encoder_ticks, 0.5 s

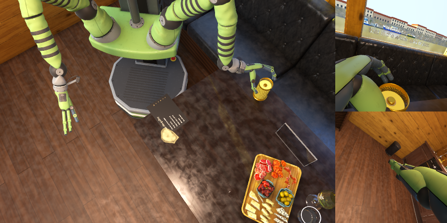R joints -15 25 -12 126 -135 16 104, 606 -222 122, 14 -23 -96, 93 36 5, 31, tips 63 122 85, 27 162 112, 4 174 119. L joints 41 18 -17 135 42 -63 41, 294 764 128, 44 64 -63, 70 -68 -21, 99, tips 15 16 143, 23 -98 144, 6 -98 144. Torso joints 403. Camera 1044 463 1417, -37 -12 -92, -18 98 -6
1882,2328,1908,3476,511,2232,3226,31,63,122,85,27,162,112,4,174,119,2511,2249,1849,3585,2521,1333,2519,99,15,16,143,23,-98,144,6,-98,144,403

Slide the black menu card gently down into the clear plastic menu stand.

1882,2328,1908,3476,511,2232,3226,31,63,123,85,27,162,112,4,173,119,2443,2137,1875,3652,2621,1312,2424,99,15,16,143,23,-98,143,6,-98,144,403
